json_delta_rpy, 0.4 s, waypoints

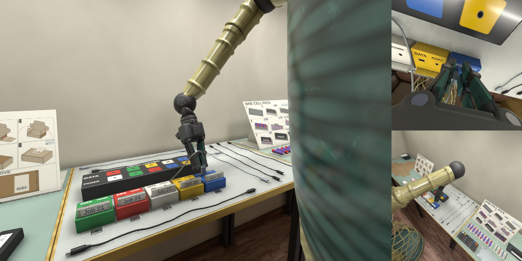R 555 -297 851, -41 14 -90, -34 -94 1, 15. Base. Camera 153 178 1096, 65 -74 -20, -75 -66 -2

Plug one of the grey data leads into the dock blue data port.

{"arm": {"position": {"x": -0.1, "y": -0.6, "z": -1.1}, "rotation": {"roll": -0.1, "pitch": -0.7, "yaw": -0.2}, "grip": 0.00}}
